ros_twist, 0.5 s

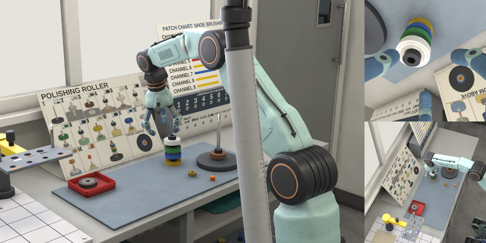R 603 -98 943, 9 -25 -96, 94 35 0, 70, tips 0 -43 146, 37 21 146, -37 21 147. Base. Camera -673 877 1457, 74 -61 -29, -64 -77 0

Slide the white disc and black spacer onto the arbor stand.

twist: {linear: {x: 0.016, y: 0.038, z: 0.003}, angular: {x: -0.27, y: -0.11, z: 0.00}}
gripper: {position: 0.070}
thumb: {thumb_x: 0.000, thumb_y: 0.000, thumb_z: 0.000}
index: {index_x: 0.000, index_y: 0.000, index_z: 0.000}
middle: {middle_x: 0.000, middle_y: 0.000, middle_z: 0.000}
cmd_vel: {linear: {x: 0.000, y: 0.000}, angular: {z: 0.000}}
